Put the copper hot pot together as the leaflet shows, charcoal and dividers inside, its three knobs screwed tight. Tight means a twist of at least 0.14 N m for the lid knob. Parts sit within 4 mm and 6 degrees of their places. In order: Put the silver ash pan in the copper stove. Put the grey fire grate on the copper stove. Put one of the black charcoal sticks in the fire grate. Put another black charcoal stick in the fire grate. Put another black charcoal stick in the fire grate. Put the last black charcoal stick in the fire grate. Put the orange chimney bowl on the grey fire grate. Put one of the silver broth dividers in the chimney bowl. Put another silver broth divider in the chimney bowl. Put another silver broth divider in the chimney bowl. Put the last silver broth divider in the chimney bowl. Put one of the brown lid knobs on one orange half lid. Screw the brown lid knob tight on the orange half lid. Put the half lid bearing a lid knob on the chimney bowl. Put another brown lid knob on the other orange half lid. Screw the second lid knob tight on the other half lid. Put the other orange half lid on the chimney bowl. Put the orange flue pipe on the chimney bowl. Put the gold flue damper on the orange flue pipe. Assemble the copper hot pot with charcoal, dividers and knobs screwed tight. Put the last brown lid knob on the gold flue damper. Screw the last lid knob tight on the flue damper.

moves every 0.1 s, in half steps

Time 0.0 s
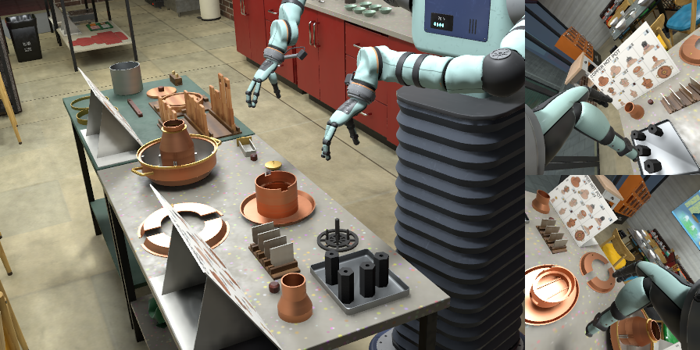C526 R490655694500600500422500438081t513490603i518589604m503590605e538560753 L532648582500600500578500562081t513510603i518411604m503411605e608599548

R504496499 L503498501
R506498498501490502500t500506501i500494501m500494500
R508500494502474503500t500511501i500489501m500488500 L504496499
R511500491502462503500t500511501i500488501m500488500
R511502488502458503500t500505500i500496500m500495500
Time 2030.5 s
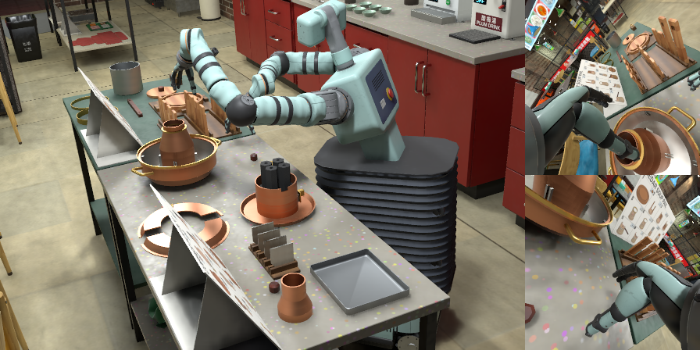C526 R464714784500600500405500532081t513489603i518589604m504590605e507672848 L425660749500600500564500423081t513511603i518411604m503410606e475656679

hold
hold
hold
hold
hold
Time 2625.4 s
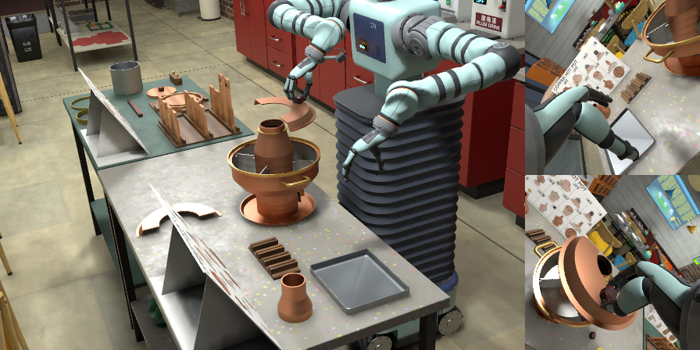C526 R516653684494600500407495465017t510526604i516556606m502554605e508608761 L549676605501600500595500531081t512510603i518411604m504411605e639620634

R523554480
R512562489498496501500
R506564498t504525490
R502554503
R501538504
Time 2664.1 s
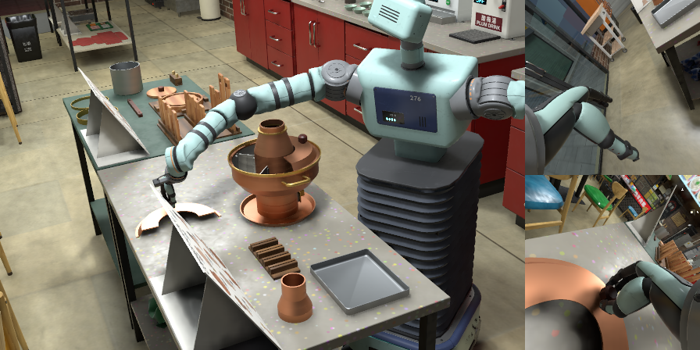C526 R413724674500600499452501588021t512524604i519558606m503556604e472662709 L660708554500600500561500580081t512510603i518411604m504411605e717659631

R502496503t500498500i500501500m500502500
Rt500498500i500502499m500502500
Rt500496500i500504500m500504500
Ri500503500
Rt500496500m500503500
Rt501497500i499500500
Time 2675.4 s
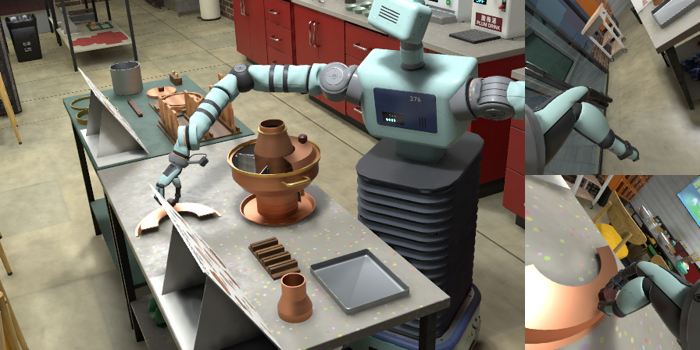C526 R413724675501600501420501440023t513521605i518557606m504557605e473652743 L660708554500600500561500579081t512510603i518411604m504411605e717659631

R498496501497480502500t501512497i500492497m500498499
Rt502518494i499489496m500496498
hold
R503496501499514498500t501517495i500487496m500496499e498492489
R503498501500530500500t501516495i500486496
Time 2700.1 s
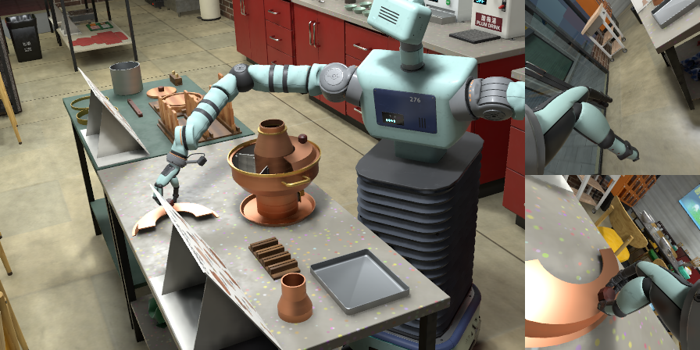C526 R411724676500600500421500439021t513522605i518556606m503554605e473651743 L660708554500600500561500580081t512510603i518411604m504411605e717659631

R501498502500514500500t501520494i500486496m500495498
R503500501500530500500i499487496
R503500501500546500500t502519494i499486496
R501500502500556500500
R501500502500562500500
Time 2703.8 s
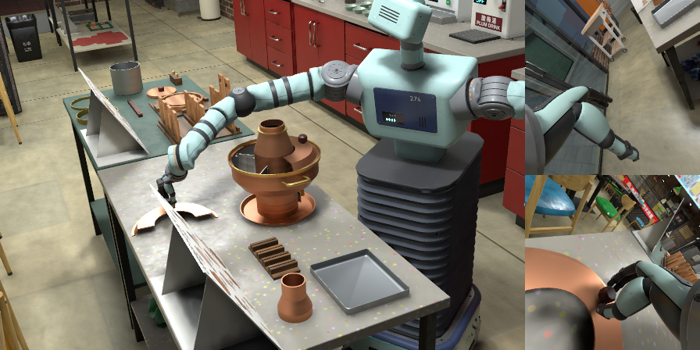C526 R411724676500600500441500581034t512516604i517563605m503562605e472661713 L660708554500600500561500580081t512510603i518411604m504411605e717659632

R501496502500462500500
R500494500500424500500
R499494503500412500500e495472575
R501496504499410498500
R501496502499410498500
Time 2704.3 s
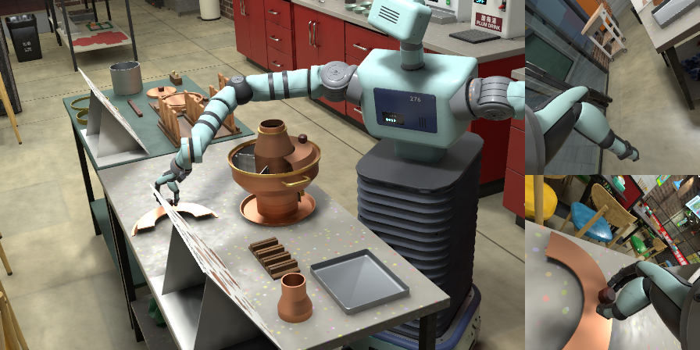C526 R411724676500600501405500531034t512516604i517563605m503562605e471656730 L660708554500600500561500580081t512510603i518411604m504411605e717659632

R501496502499410498500
R503498501497410499500
R504498502497412499500t500503500i500498500m500498500
R502496503499414498500t500509500i500492500m500492500
R499496503499418498500t500507500i500493500m500494500
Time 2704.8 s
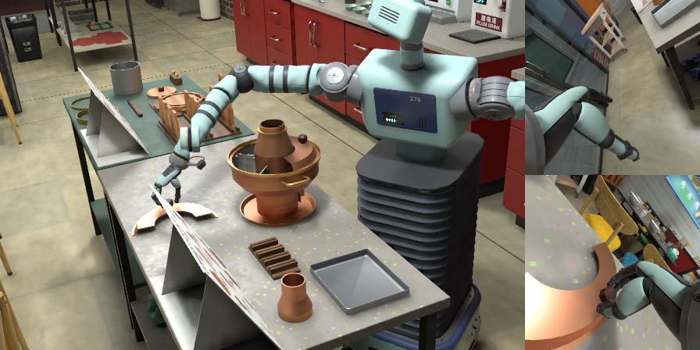C526 R412724676501600501410501457031t512517604i517562605m503561605e473652742 L660708554500600500561500579081t512510603i518411604m504411605e717659631

R498496501497446502500t501506499i500497500m500499500
R498494501497480502500t501511497i500494498m501498499
Rt502518494i500490497m501496498
R501496502t501516495
R501498502500512500500t501516495i500488497m500495499
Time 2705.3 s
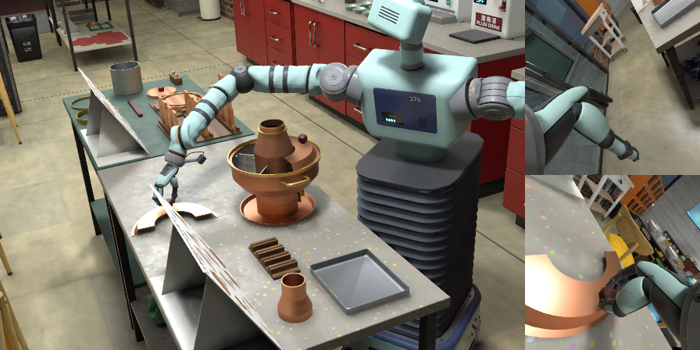C526 R411724676500600500428500431019t513525604i518557605m504556604e473653743 L660708554500600500561500579081t512510603i518411604m504411605e717659631

R501498502500528500500
R503498501500546500500t501516495m500495499
R503500501500564500500
R501500502500570500500
R501498502500572500500e493508464
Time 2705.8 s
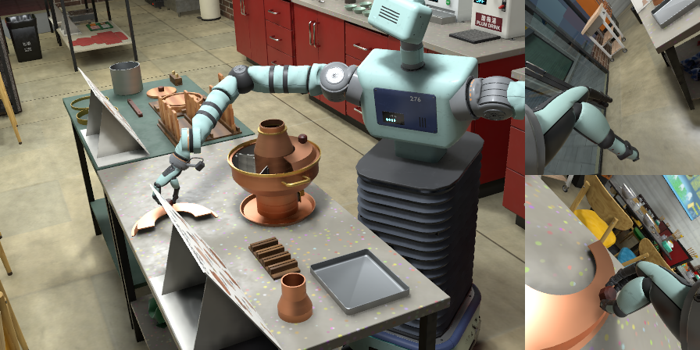C526 R411724676500600500404500471018t511525604i519556605m503555605e472652740 L660708554500600500561500580081t512510603i518411604m504411605e717659631

R501500502501572502500
R501500502501572502500
R501500502502572499500t505516495
R501500502502572499500
R503500501502572499500
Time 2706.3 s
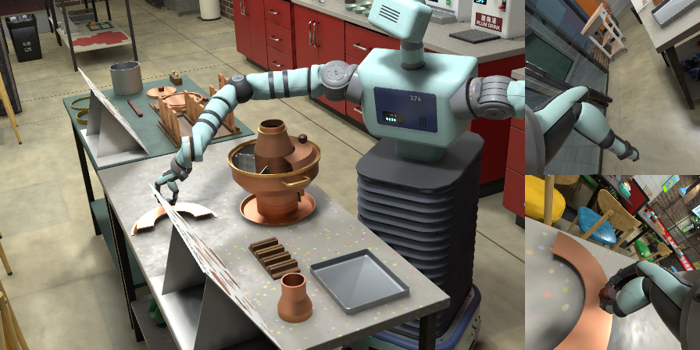C526 R411724676500600500408500539018t512525604i519556605m504555605e471657728 L660708554500600500561500579081t512510603i518411604m504411605e717659631

R503500501502572499500
R503500501502570499500
R503500501500570500500
R503500501500572500500
R500500500502570499500i498488496
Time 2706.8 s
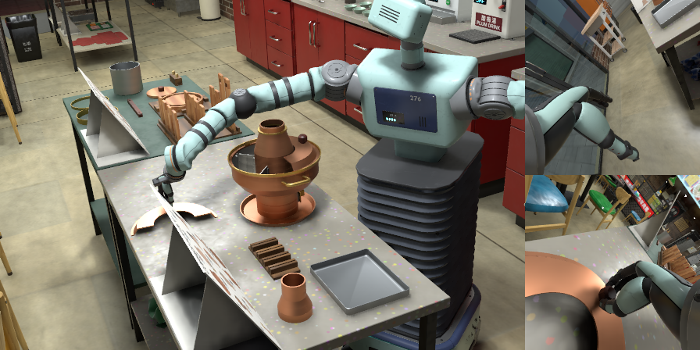C526 R411724676500600499454500589018t513525604i519556605m504555605e473663708 L660708554500600500561500580081t512510603i518411604m504411605e717659631

R503500501502546499500
R507498500500518500500
R505498504500504500500
hold
hold
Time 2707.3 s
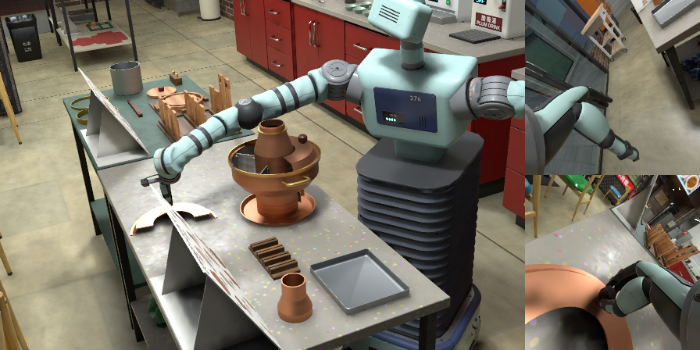C526 R411724676500600500474500597018t513525604i518556605m503555605e476665697 L660708554500600500561500580081t512510603i518411604m504411605e717659632

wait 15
R504498502t504523491i499484494m500493497
Rt504524490i499483494
R504492502t504526490i499481494m500492497
R502478503
R502468503
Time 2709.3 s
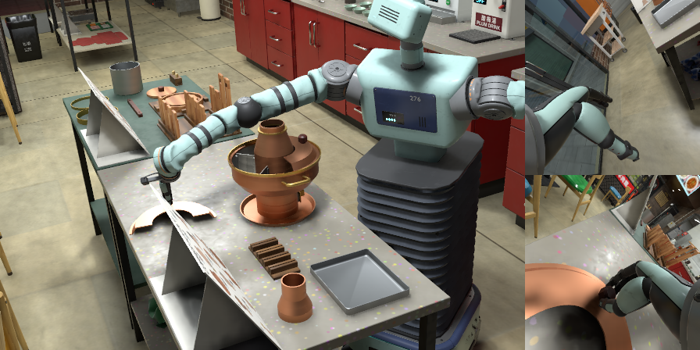C526 R411723675500600500474500596018t513525604i518556605m503554604e476664698 L660708554500600500561500580081t512510603i518411604m504411605e717659632

R502466503
R504472502t503523491i499482493m501493497
Rt503525490i499481493
hold
R502496503
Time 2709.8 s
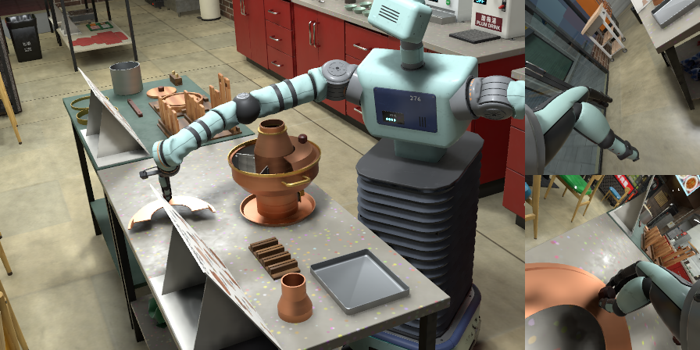C526 R411718675500600500474500597018t513525604i518556605m503554604e475662699 L660708554500600500561500580081t512510603i518411604m504411605e717659632

hold
hold
hold
hold
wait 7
R504468502
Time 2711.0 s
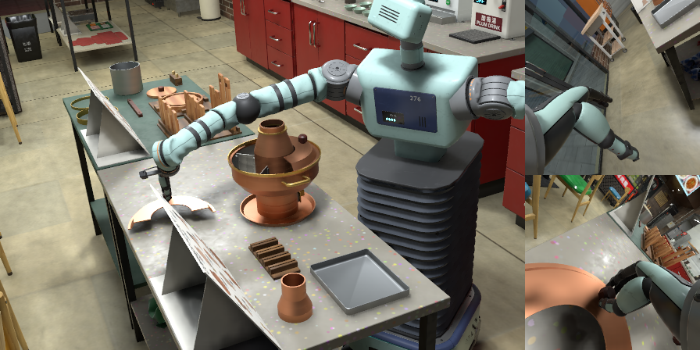C526 R411718676500600500474500597018t513525604i518556605m503554604e475662699 L660708554500600500561500580081t512510603i518411604m504411605e717659632

R507440503500498500500
R511426502500494500500e489456527
R514420500498490501500
R516416499498488501500
R518416498499486498500t502526489e496446519
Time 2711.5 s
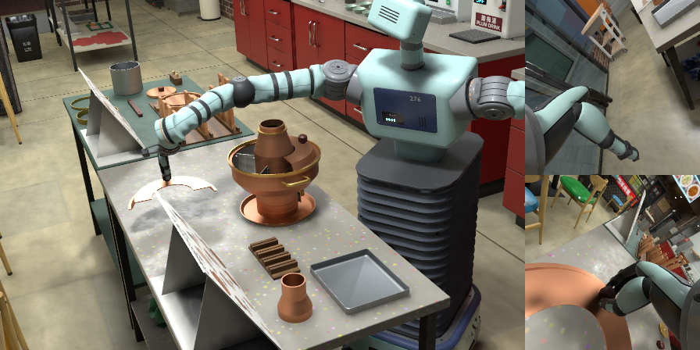C526 R413701675499600500468500595018t513525604i518556605m503554604e472650708 L660708554500600500561500580081t512510603i518411604m504411605e717659632

R518418498499486498500e501436512
R518418498499486498500e504444514
R519418499499486498500e505450511
R521420498500486500500e507452510
R522420497500484500500e511454509
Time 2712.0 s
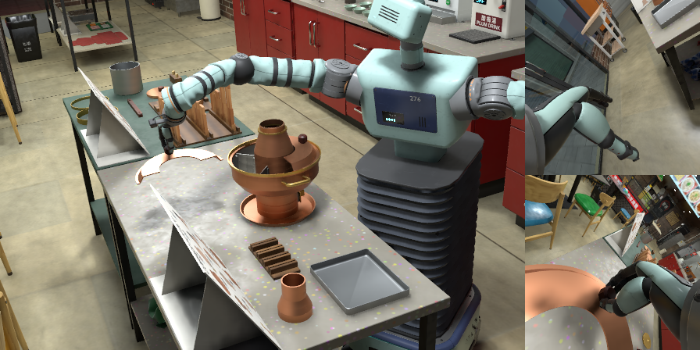C526 R418680674499600500455500590018t512525604i518556605m503554604e473634714 L660708554500600500561500580081t512510603i518411604m504411605e717659632

R526426495499480498500e512456514
R530444494499476498500e509462518
R532466493500474500500e507474522
R530482494499474498500e506480523
R531494496499474498500
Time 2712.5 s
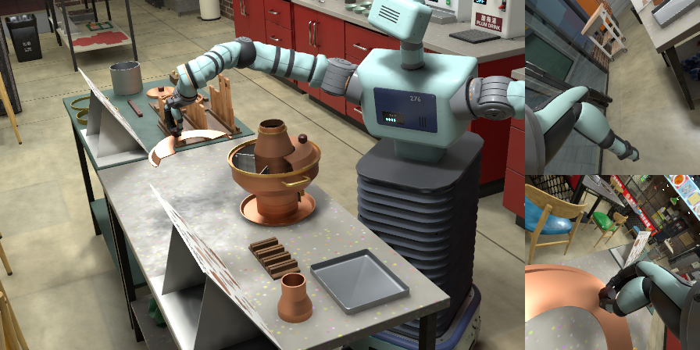C526 R425665672499600499437500578018t512525604i518556605m503554604e476624721 L660708554500600500561500580081t512510603i518411604m504411605e717659631

R533500495499474498500
R532502493499474498500
R532502493499474498500
R533502495499474498500
R533500495497474499500
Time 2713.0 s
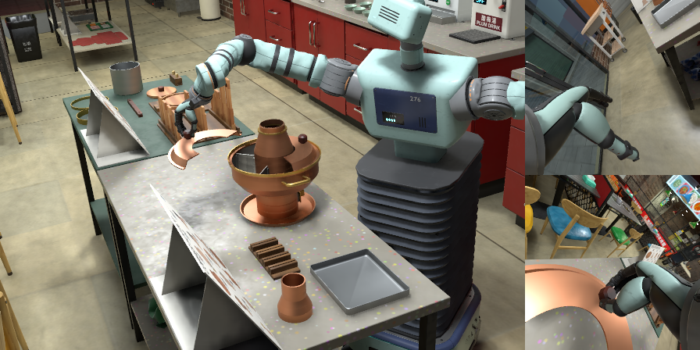C526 R435667669500600499418501557018t512525604i518556605m503554604e476625729 L660708554500600500561500579081t512510603i518411604m504411605e717659631

R530500494499474498500
R524500496499480498500
R518500498499486498500
R512498499
R504496502500498500500
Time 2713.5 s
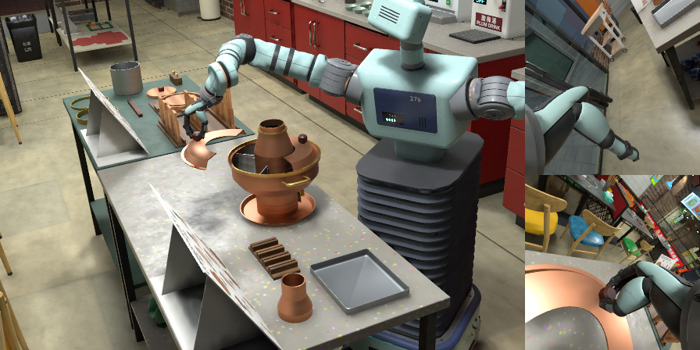C526 R441668668501600498409502542018t512525604i518556605m503554604e476626733 L660708554500600500561500580081t512510603i518411604m504411605e717659631

hold
hold
R501496502
hold
R501488502e501494497 L501490502e498494497
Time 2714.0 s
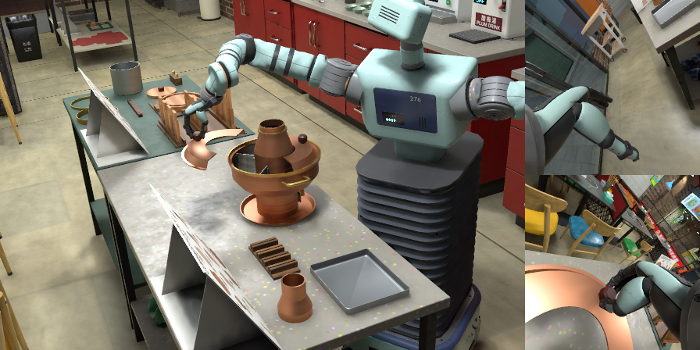C526 R441668668501600498409501542018t512525604i518556605m503554604e476626733 L660708554500600500561500579081t512510603i518411604m504411605e717659631

R502472503e502482499 L502474503e501480497
R503458505e504466499 L502460503e501462497
R504450507497500499500e507454500 L502450503498500501500e502448496
R503442505e508450497 L502444503e501442497
R501440502e508450494 L501442504e499442496
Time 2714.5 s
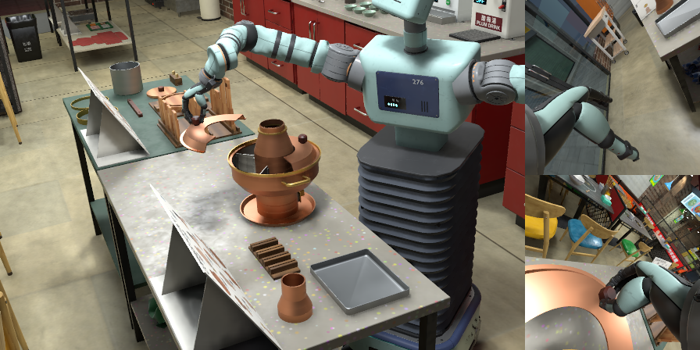C526 R441655668501600497409502542018t512525604i518556605m503554604e477616733 L660695554500600499561501579081t512510603i518411604m504411605e718649632

R498450501e507454493 L501450502e499444496
R500460500e507460496 L500460500e499450496
R501464502e505464497 L498464501e499456496
R501458502e507460496 L501458502e499452496
R501460502e507462496 L502460503e499454496
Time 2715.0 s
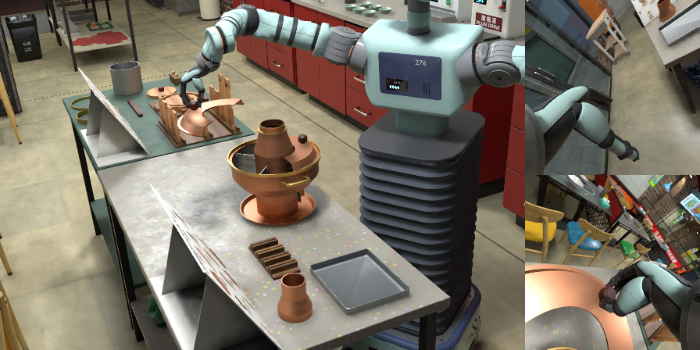C526 R441644668501600497409502542018t512525604i518556605m503554604e480603733 L660684554500600499561501579081t512510603i518411604m504411605e718634631

R501466502e504468495 L502466503e498460497
R501462502500500500500e506464494 L501462502500500500500e498452494
R499466503e506466494 L501464502e497454492
R500474500e503474493 L501474502e497466495
R500482500500500500500e502474492 L498482501500500500500e497470492
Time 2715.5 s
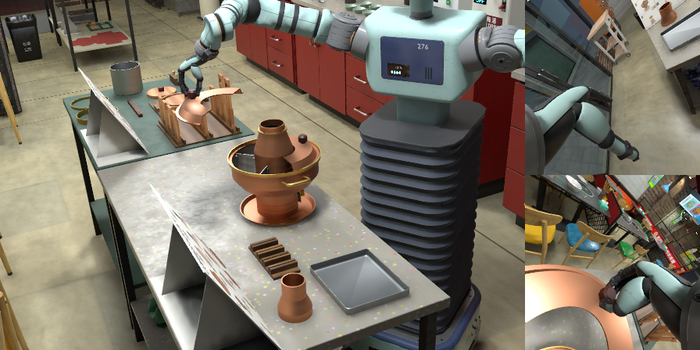C526 R441636668501600498409502542018t512525604i518556605m503554604e481594732 L660676554500600500561500579081t512510603i518411604m504411605e718623631

Re499490496
hold
L501496502500500500500
hold
hold
